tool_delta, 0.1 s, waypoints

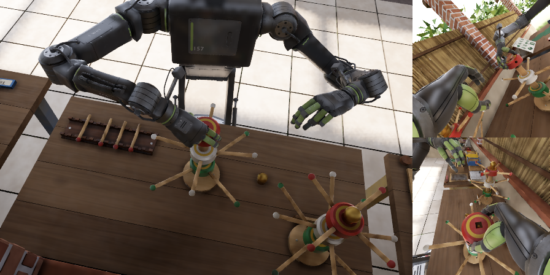R 30 758 487, 32 87 38, 76 0 -65, 80, tips 16 0 125, 24 96 126, 6 95 125, -10 43 56, -22 42 50. L 305 703 483, -56 74 -38, 69 67 29, 48, tips 15 -15 125, 24 -78 125, 6 -78 125, -10 -40 66, -22 -39 59. Base. Camera 1073, 4 85 52, 100 -5 0

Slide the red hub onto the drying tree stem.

R489500517500500500485t502548494i498476501m500475496r500500500l501499501 L500500499499500500501t500501500i500500500m500500500r500500500l500500499
